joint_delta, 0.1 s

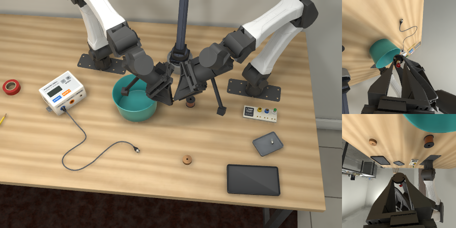R joints 47 -6 110 33 59 -45, 278 20 169, 2 78 -63, -97 -14 -21, 29. L joints 43 -31 132 29 64 -82, 274 56 184, 22 -79 -57, 58 -36 73, 25. Camera 926 191 1188, -50 -13 -86, -22 98 -1

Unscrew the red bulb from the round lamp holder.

R491520473533477487495 L500480529492500347497
